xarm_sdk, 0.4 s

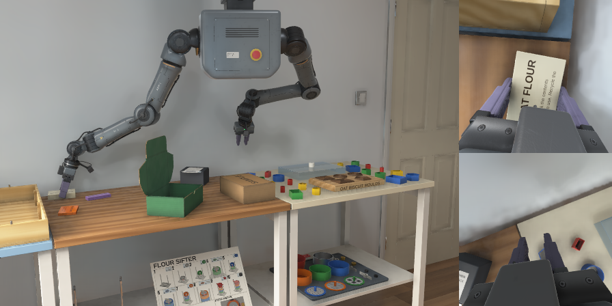R 372 -69 189, 56 3 -83, 11 -99 3, 30. L 133 786 21, -7 33 -94, 98 20 0, 79. Base. Camera -1943 304 515, 98 -13 -16, -13 -99 -2
right.set_servo_cartesian([371.8, -68.5, 189.3, 178.0, -33.9, 7.1])
right.set_gripper_position(274)
left.set_servo_cartesian([133.3, 786.0, 21.3, 180.0, -19.9, 101.3])
left.set_gripper_position(712)
base.move(0.0, 0.0, 0.0)

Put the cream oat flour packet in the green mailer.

right.set_servo_cartesian([371.1, -68.4, 189.1, 178.0, -33.9, 7.1])
left.set_servo_cartesian([131.9, 786.3, 44.5, 180.0, -20.0, 101.3])
left.set_gripper_position(689)
base.move(-0.2, 0.0, 0.0)
